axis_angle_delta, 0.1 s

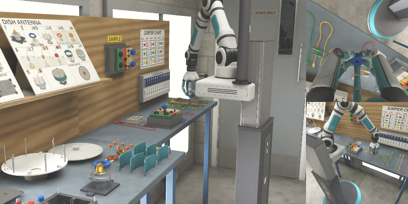R 401 -313 125, 0 0 -100, 36 93 0, 27, tips 0 -21 146, 20 -6 146, 13 17 147, -12 17 146, -20 -6 147. Base. Camera -515 1938 540, 46 -87 -19, -88 -47 0

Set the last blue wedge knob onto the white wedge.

position: -0.1 3.8 0.0; rotation: 0.02 0.01 1.00 16.3; gripper: 1.2; thumb: 0.0 0.5 -0.2; index: -0.9 0.3 -0.4; middle: -0.6 -0.9 -0.4; ring: 0.4 -0.4 -0.2; little: 1.0 0.3 -0.5
base: 0.0 0.0 0.0
